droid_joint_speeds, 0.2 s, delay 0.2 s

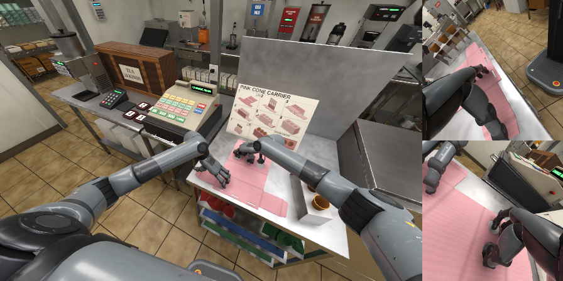R joints 55 27 -66 64 80 -41 -30, 650 -10 879, 5 -2 -100, 38 92 0, 22, tips 18 20 107, 26 72 108, 6 44 75, -13 40 67. L joints 24 41 -38 102 72 -78 -60, 483 135 890, 3 12 -99, 18 98 12, 96, tips 17 37 106, 32 -130 107, 6 -131 107, -20 -131 104. Torso joints 774. Base. Camera 126 24 1530, 67 20 -72, 28 -96 0

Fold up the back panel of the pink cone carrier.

[0.00, 0.00, 0.00, 0.00, 0.00, 0.00, 0.00, 0.93, 0.005, 0.019, -0.018, 0.002, -0.023, -0.017, 0.000, 0.000, -0.016, 0.000, 0.000, -0.016, 0.00, 0.00, 0.00, 0.00, 0.00, 0.00, 0.00, 0.00, 0.000, 0.000, 0.000, 0.000, 0.000, 0.000, 0.000, 0.000, 0.000, 0.000, 0.000, 0.000, 0.000, 0.000, 0.000, 0.00]
